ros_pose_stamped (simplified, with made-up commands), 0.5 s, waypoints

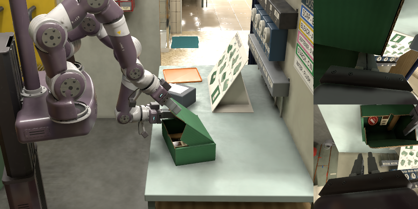R 417 -119 245, 64 9 -76, -16 99 -2, 16. L 477 104 104, 99 3 -13, -4 100 -5, 6. Base. Camera 103 -1389 909, 17 88 -44, 98 -21 -3
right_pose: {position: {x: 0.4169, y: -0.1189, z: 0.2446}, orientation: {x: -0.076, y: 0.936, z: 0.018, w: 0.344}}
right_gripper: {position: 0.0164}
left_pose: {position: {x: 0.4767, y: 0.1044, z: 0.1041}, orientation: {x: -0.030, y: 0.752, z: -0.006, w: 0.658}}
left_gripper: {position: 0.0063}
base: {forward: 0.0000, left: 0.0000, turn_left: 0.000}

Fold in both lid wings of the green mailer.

right_pose: {position: {x: 0.4389, y: -0.0738, z: 0.2669}, orientation: {x: -0.269, y: 0.917, z: 0.004, w: 0.293}}
left_pose: {position: {x: 0.4767, y: 0.1045, z: 0.1040}, orientation: {x: -0.031, y: 0.751, z: -0.007, w: 0.659}}
left_gripper: {position: 0.0001}
base: {forward: 0.0000, left: -0.0001, turn_left: 0.000}
